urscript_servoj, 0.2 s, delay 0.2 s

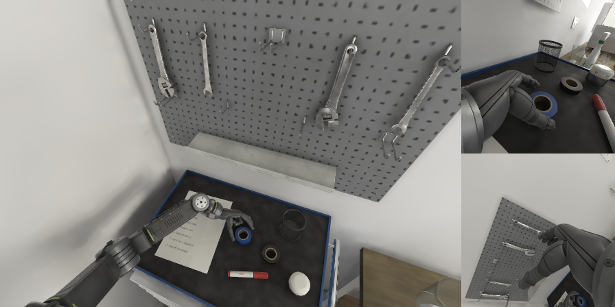R joints 27 80 33 115 99 -63 117, 418 -345 1569, 51 85 12, 83 -45 -32, 81, tips 13 -10 103, 18 89 104, 3 90 105, -11 90 102, -24 88 86. L joints 40 22 -45 67 95 -57 -8, 542 18 988, -43 -62 -65, -82 57 0, 71, tips 12 1 105, 20 -82 106, 5 -84 105, -8 -34 55, -18 -33 50. Torso joints 880. Camera 214 -103 1780, 63 29 -72, 39 -92 -4
servoj([0.4653, 1.3981, 0.5741, 2.0075, 1.7294, -1.1083, 2.0412]) # right
rq_move(0) # right
set_thumb([0.013, -0.010, 0.103]) # right
set_index([0.018, 0.089, 0.104]) # right
set_middle([0.003, 0.090, 0.105]) # right
set_ring([-0.011, 0.090, 0.102]) # right
set_little([-0.024, 0.088, 0.086]) # right
servoj([0.7037, 0.3849, -0.7899, 1.1666, 1.6607, -1.0010, -0.1460]) # left
rq_move(31) # left
set_thumb([0.012, 0.001, 0.105]) # left
set_index([0.020, -0.082, 0.106]) # left
set_middle([0.005, -0.084, 0.105]) # left
set_ring([-0.008, -0.034, 0.055]) # left
set_little([-0.018, -0.033, 0.050]) # left
set_torso([0.880])

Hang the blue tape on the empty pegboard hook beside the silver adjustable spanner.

servoj([0.6957, 0.3724, -0.7908, 1.1486, 1.6587, -0.9924, -0.1648]) # left
rq_move(27) # left
set_thumb([0.012, 0.002, 0.104]) # left
set_index([0.020, -0.080, 0.106]) # left
set_middle([0.005, -0.081, 0.106]) # left
set_ring([-0.008, -0.034, 0.056]) # left
set_little([-0.018, -0.032, 0.050]) # left
